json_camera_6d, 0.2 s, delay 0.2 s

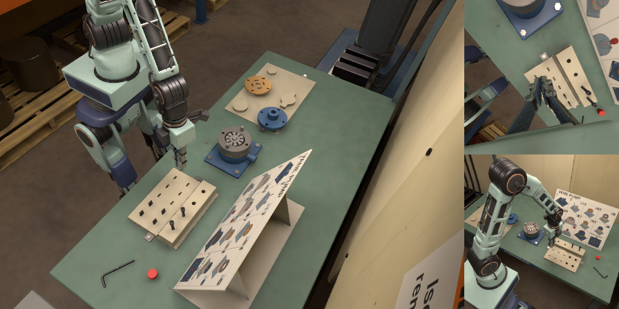R -156 23 1018, -4 62 78, 65 61 -45, 3. Base. Camera 924, 4 -62 -78
{"arm": {"position": [-0.156, 0.023, 1.018], "rotation": [0.755, -0.490, 0.435, 0.654, 0.608, -0.451], "gripper": 0.003}, "base": [0.000, 0.000, 0.000]}

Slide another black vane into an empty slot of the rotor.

{"arm": {"position": [-0.087, -0.039, 1.034], "rotation": [0.919, -0.283, 0.274, 0.392, 0.729, -0.561], "gripper": 0.000}, "base": [0.000, 0.000, 0.000]}
